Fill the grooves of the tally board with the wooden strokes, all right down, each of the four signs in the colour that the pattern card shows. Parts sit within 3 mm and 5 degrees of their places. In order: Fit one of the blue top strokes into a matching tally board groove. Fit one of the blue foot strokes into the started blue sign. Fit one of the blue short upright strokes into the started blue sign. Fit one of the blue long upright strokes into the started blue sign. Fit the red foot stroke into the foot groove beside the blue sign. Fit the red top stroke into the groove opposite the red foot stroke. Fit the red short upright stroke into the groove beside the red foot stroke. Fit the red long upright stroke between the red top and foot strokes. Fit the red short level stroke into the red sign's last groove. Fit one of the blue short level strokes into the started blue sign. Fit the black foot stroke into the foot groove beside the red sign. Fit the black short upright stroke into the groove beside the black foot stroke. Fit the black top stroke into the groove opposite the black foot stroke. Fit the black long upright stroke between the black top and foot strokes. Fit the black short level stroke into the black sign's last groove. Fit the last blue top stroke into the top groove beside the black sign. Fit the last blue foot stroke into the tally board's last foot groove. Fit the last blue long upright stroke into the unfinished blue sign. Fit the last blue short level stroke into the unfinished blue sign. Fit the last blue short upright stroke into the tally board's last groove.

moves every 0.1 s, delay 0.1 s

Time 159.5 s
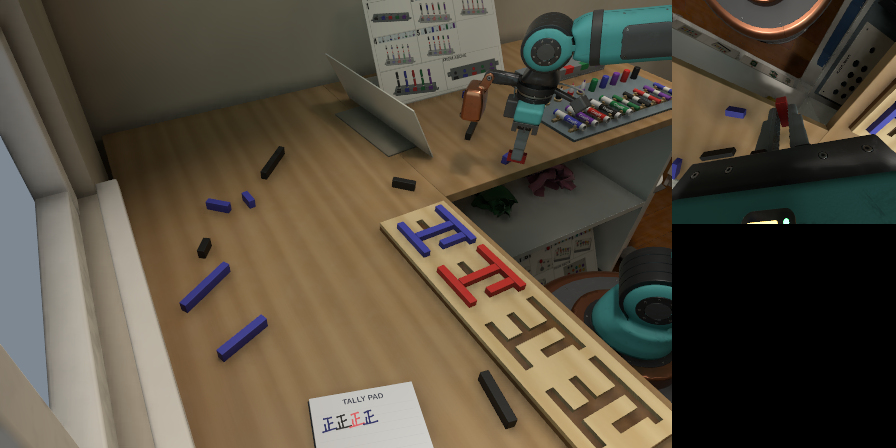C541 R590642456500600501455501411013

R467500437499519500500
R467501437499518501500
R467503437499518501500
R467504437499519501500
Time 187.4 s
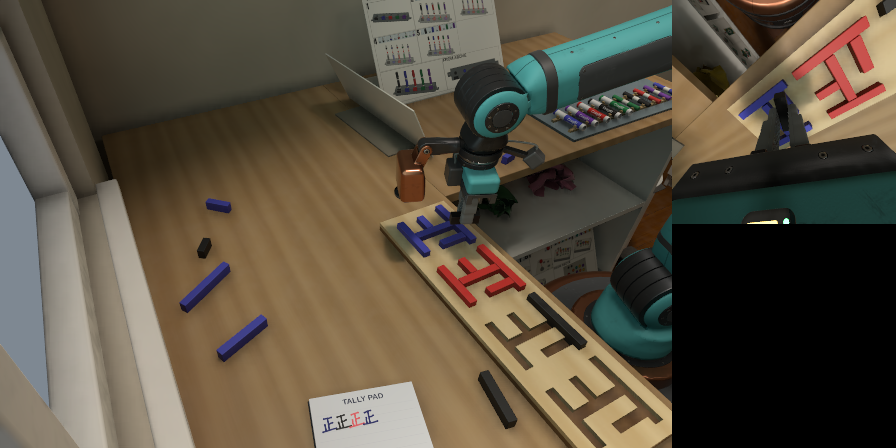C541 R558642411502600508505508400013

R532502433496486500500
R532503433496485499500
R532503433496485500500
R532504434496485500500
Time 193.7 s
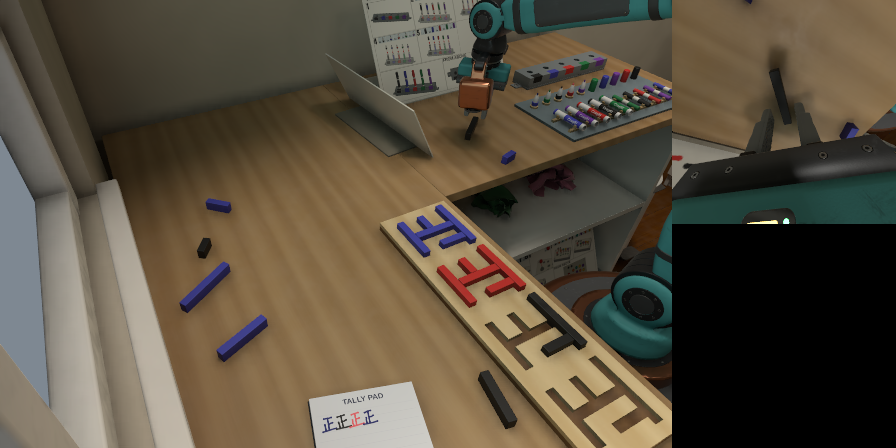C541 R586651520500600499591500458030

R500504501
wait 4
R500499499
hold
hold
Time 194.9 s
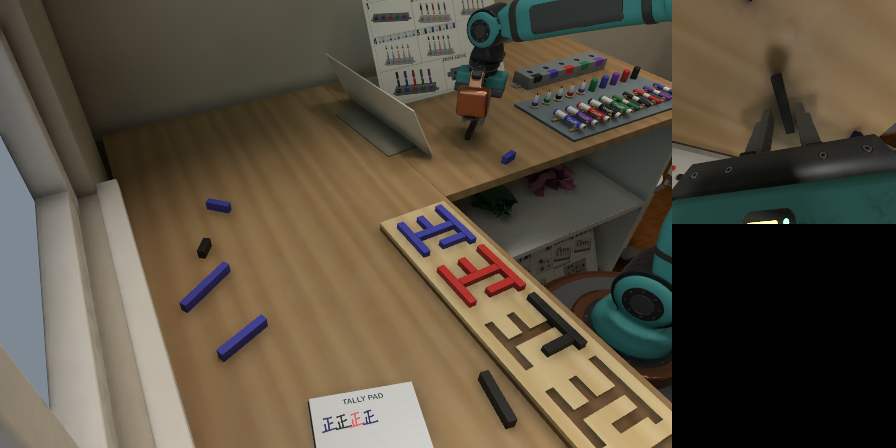C541 R586656520500600500591500459030

R501508499
hold
hold
hold
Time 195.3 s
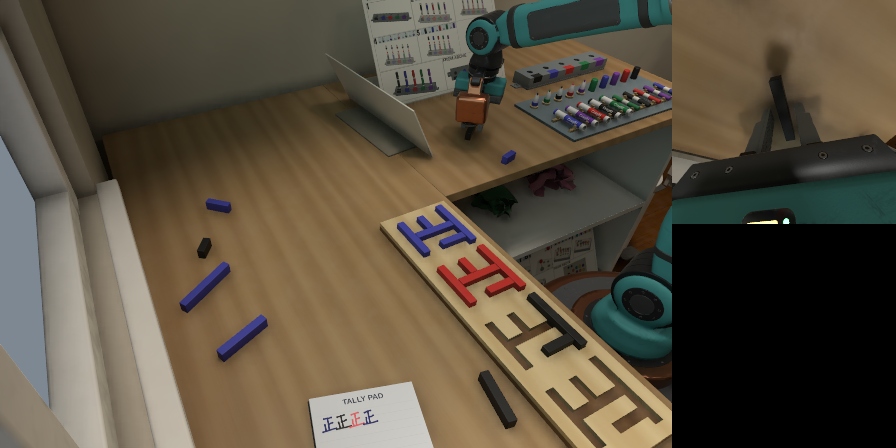C541 R586659520500600500591500459030

R500499499500500500470
hold
hold
R501499500
hold
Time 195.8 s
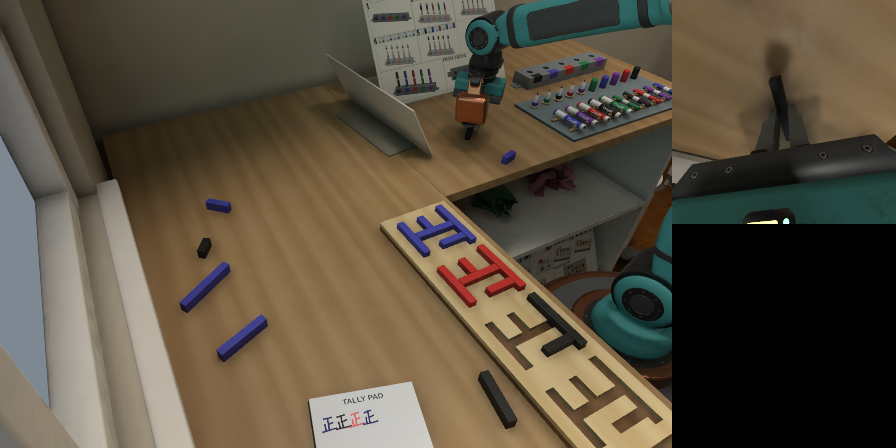C541 R586659520500600500591500459013

hold
hold
R501487499
R500475497
R499462485500498500500
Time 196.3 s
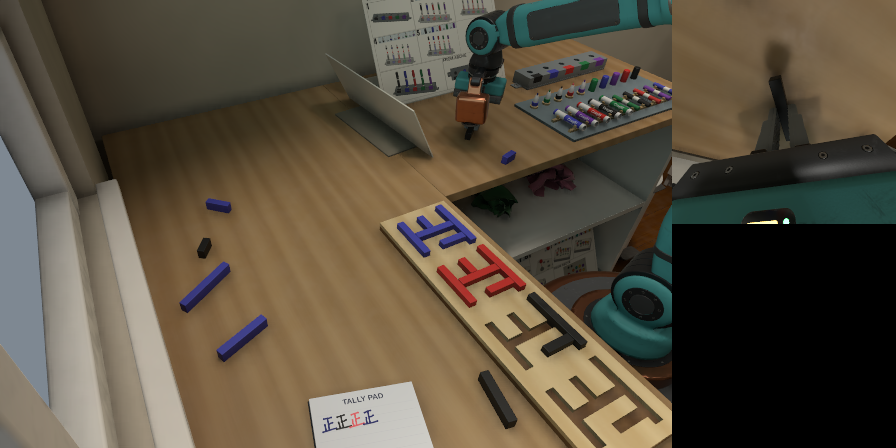C541 R586659520500600500591500459013

R497458471500496500500
R496465452500493500500
R494478439500490500500
R493488430500489500500
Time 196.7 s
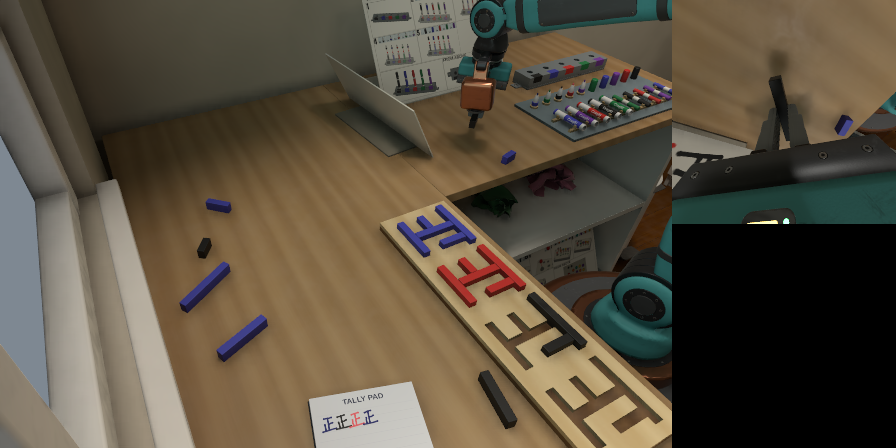C541 R585645510500600500593500463013

R493493427500489500500
R493494427499489500500
R493495427499488500500
R493495427499488500500
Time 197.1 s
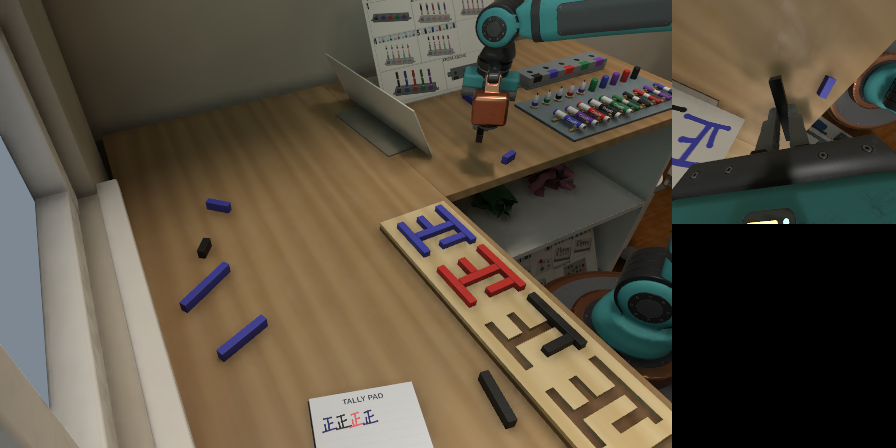C541 R582643490500600501597500474013

R493496426499488500500
R493497426499489501500
R493497426499489501500
R493498426498489500500
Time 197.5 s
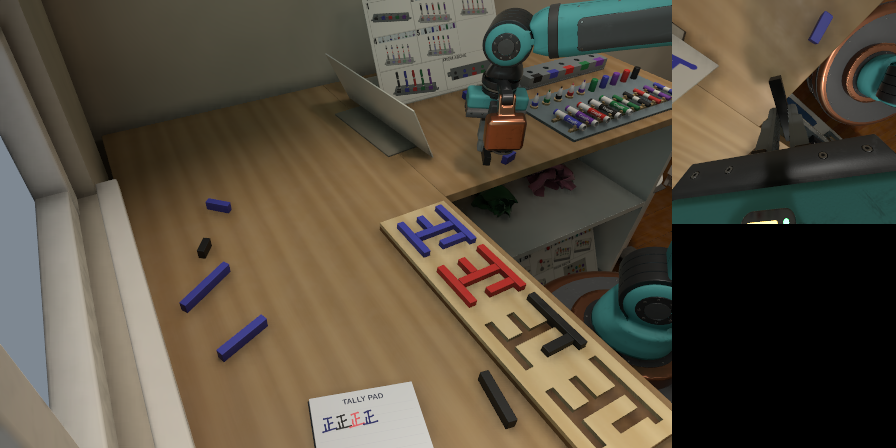C541 R578642465500600501599500487013

R493498426498488500500
R493499426498488500500
R493500426499488500500
R493500426499489500500
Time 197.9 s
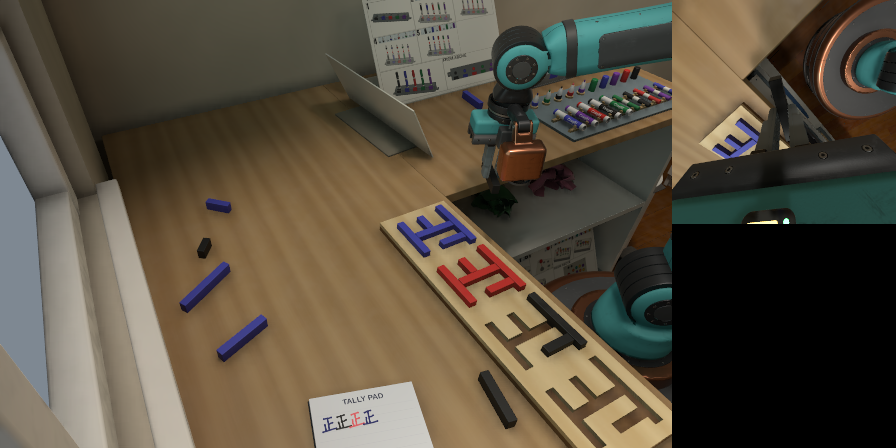C541 R575641438500600501600500502013

R492501426499489500500
R492501426499489500500
R492502426499488500500
R493502426498488500500
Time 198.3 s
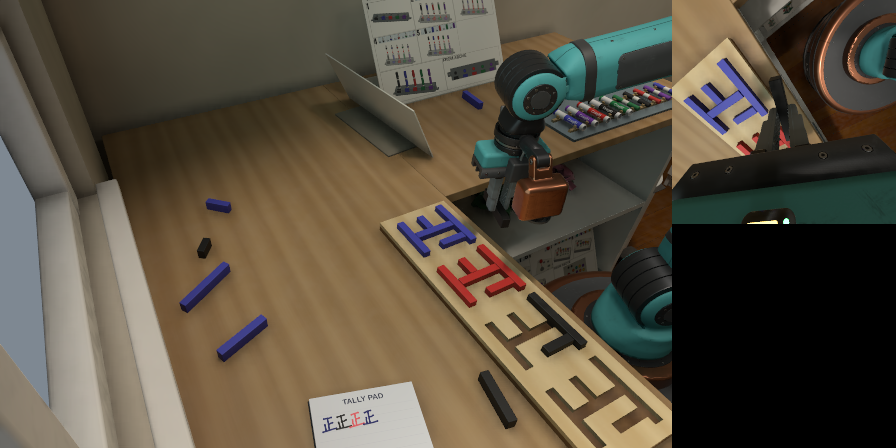C541 R572642414500600501599499515013

R493503425498488500500
R493504425499489500500
R492504425499489500500
R492505426499489500500
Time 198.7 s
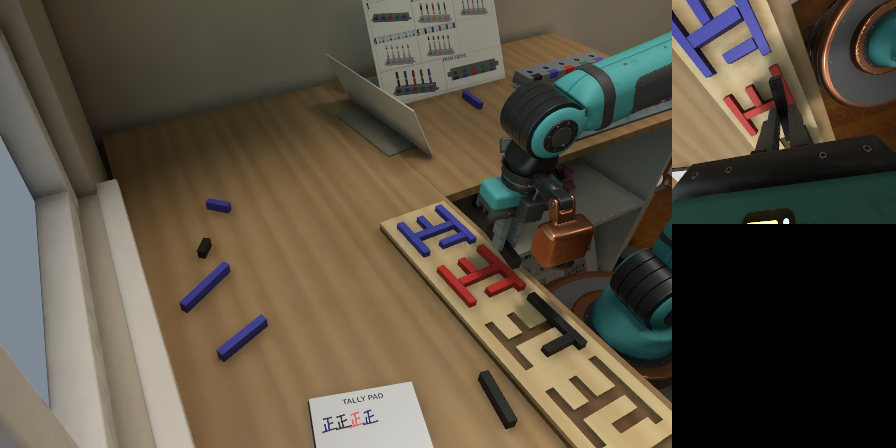C541 R569643393500600501596500526013

R493506427499489500500
R494508433499489500500
R495511441499491500500
R496513457499493500500
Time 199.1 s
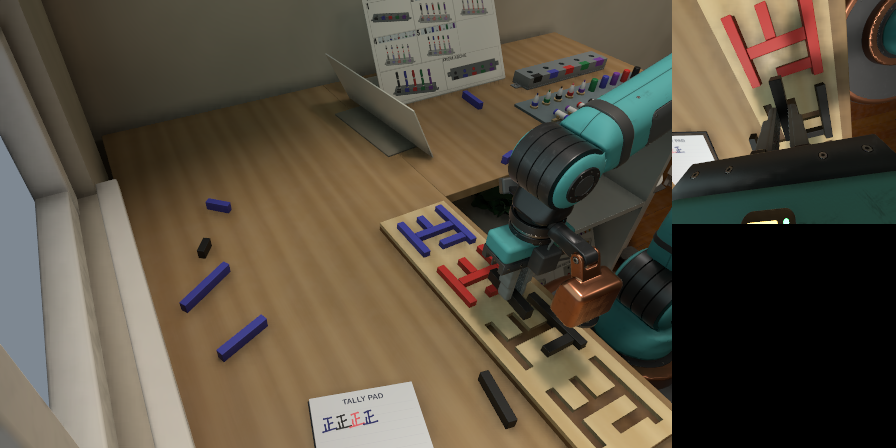C541 R566645369500600501592499538013

R498514471499495500500
R499510485
hold
hold
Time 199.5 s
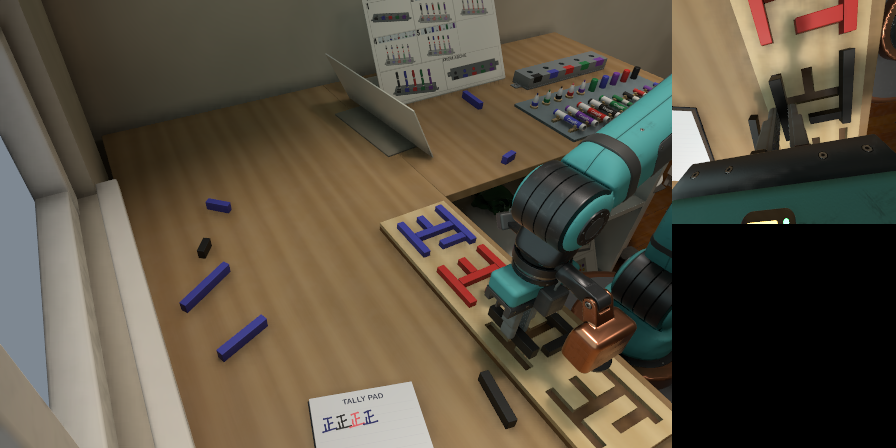C541 R564649357500600501589500545013

hold
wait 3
R502499501
hold
hold
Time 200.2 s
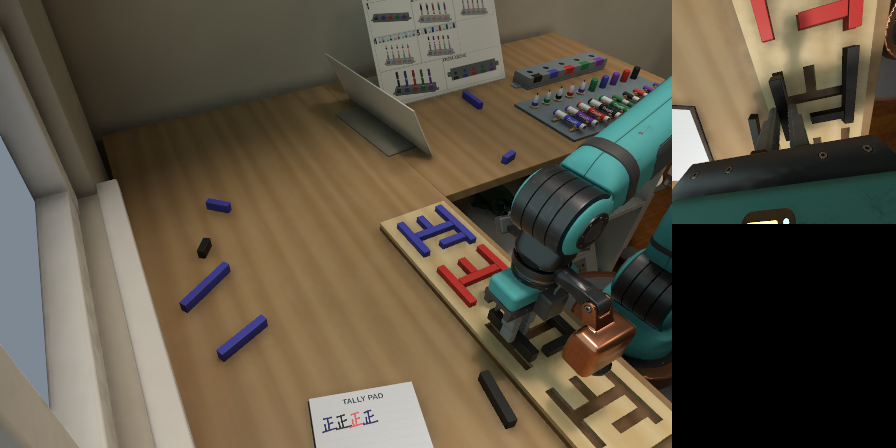C541 R564650357500600500589500545013

hold
R501499500
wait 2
R501501500
R501504500
R501509500
R501513500
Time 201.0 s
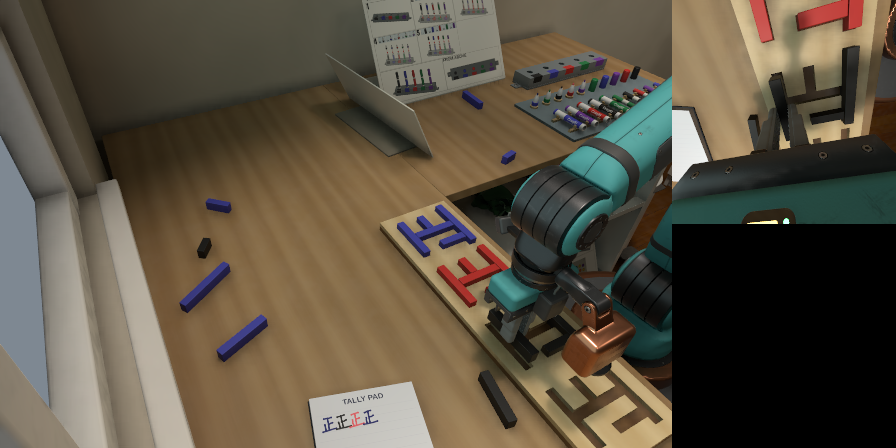C541 R564651357500600500589500545013

R501515500
R502513500
R502508500
hold
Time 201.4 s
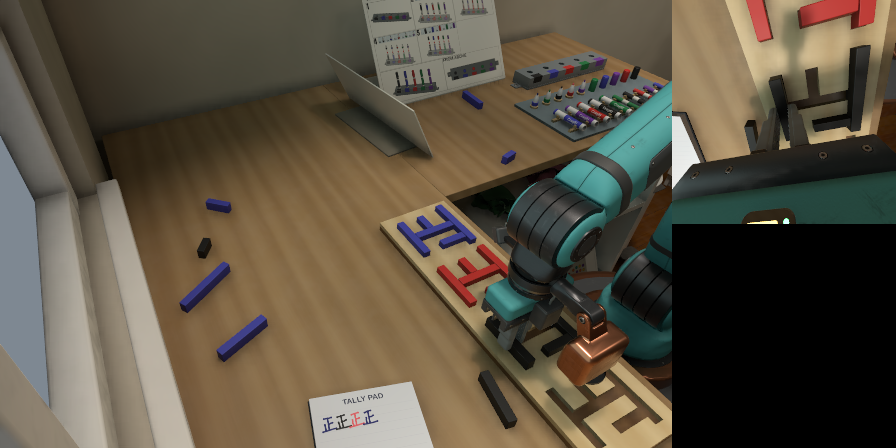C541 R564656357500600500589499545013

hold
hold
R501500500500500500517
hold
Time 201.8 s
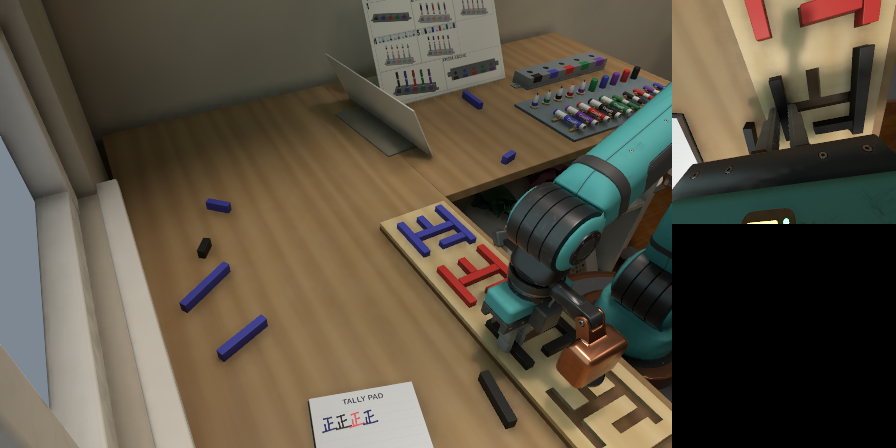C541 R564656357500600500589500545015

hold
hold
R501494500
R501486499
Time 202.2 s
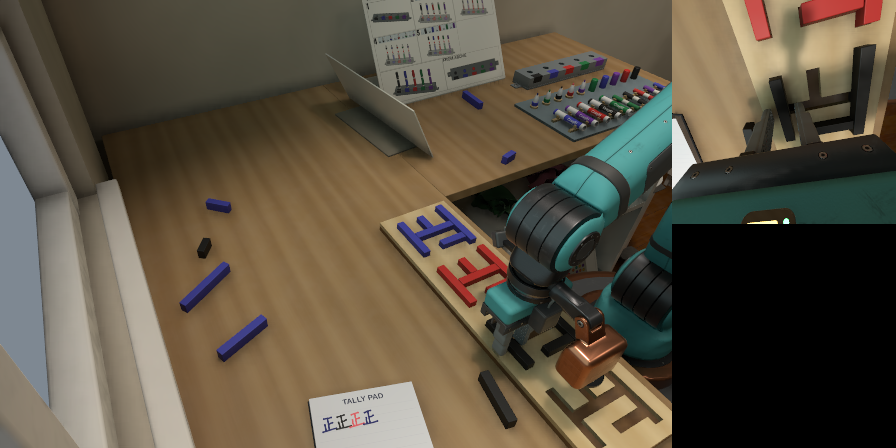C541 R564657357500600500589500545030

R498477492500502501500
R493472481500506501500
R487475468500509500500
R483485458500512500500
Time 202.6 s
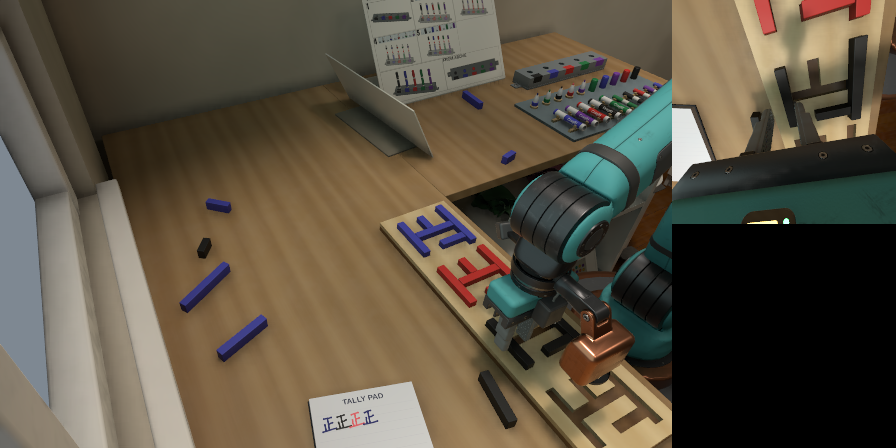C541 R563650354500600500591500541030

R483498456500512500500
R485509462500510500500
R490515472500507500500
R494515484499504500500
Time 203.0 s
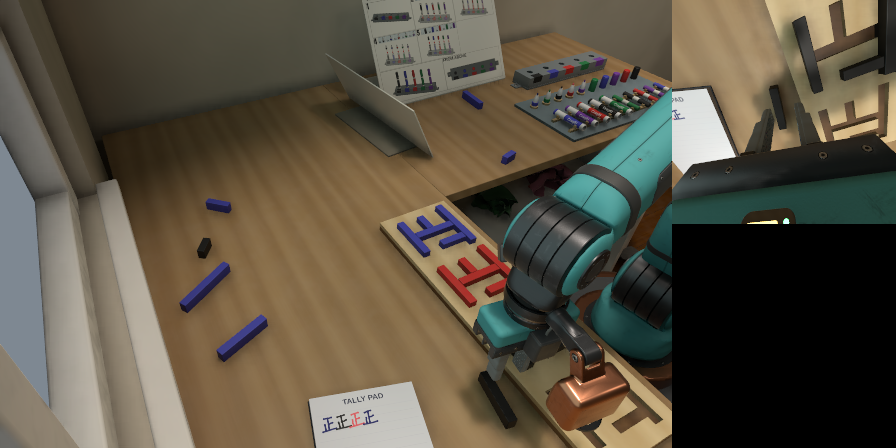C541 R556650339500600501596499529030

R498511492
R500506497
hold
hold
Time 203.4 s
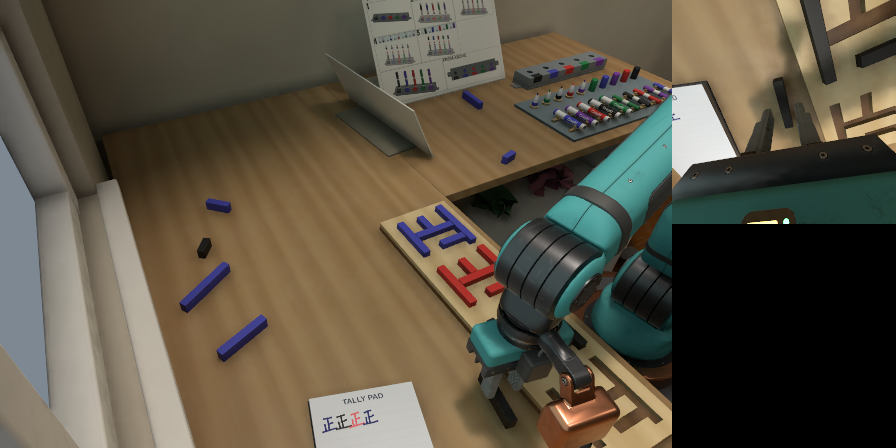C541 R555653337500600500596500527030

hold
R501506500
R501514500
R501517500
R501514500
